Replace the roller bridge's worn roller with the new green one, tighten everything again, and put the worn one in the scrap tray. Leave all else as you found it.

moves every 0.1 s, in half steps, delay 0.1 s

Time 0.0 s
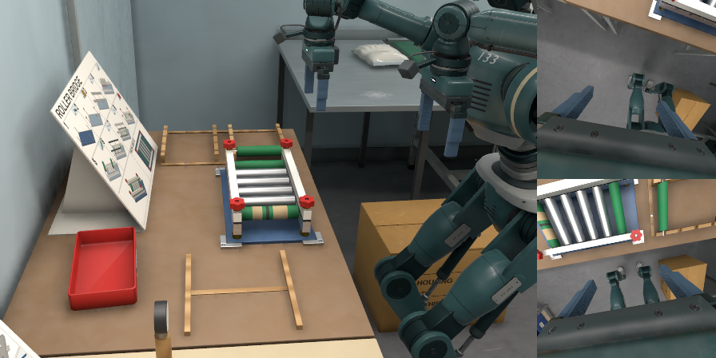C526 R529609568500600500485500599110e553563638 L579600495500600500484500599110e639549450

hold
B504502500
B514506498
B527512496
B538518495
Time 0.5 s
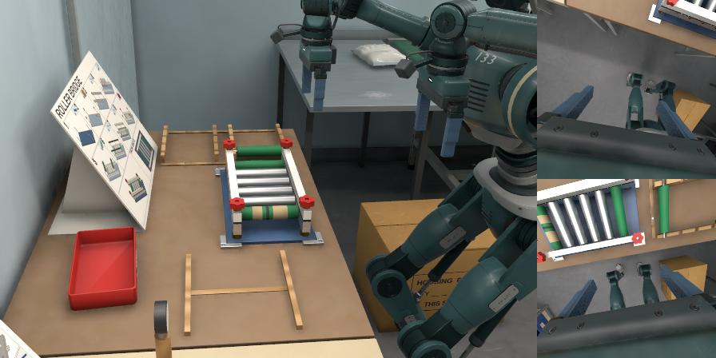C526 R526608566499600500485500599110e551563637 L576600494499600500485500599110e637549449

B547522494
B552524493
B554524493
B552523493
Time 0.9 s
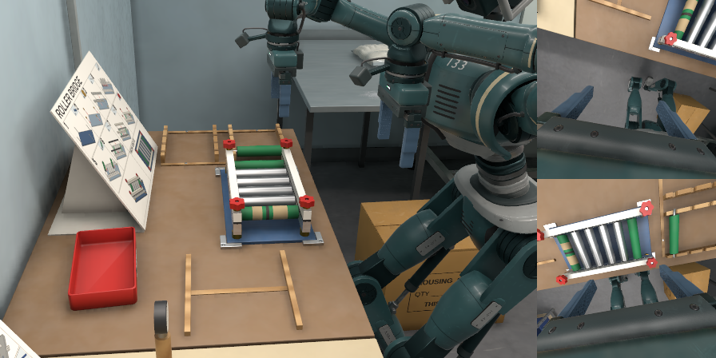C526 R506609556500600500487500599110e534563627 L554600482499600500486500599110e616549437

B546521494
B536517495
B524512497
B512505499
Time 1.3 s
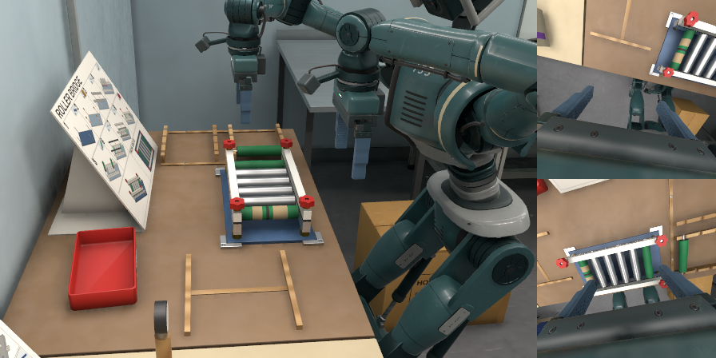C526 R488609546500600501489499599110e516563616 L535601472500600500488500599110e595549425

hold
hold
hold
hold
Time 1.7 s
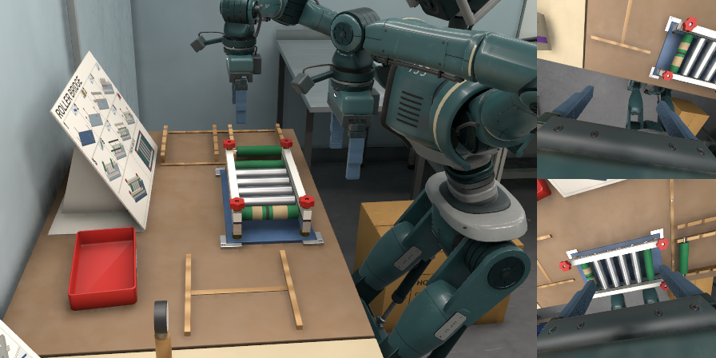C526 R487609546500600500489500599110e513563615 L534600472500600500488500599110e592549424

hold
hold
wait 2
L500500496500498500500
L499498488502496502500
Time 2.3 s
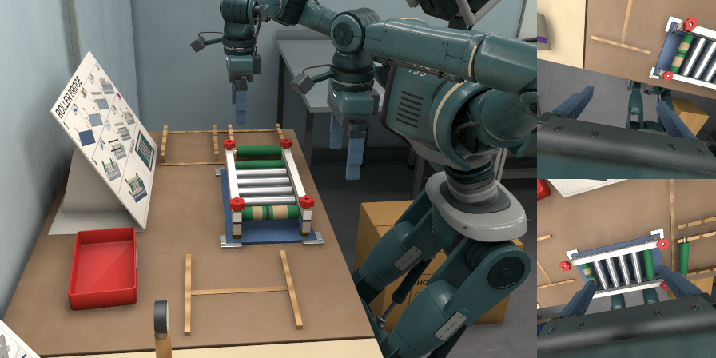C526 R487609546500600500489500599110e514563615 L534600471500600500488500599110e592549424

L501498482502492504500e518510493
L500498476504490504500e522512492
L500496472506488504500e525518488
L502498468506486504500e527526486
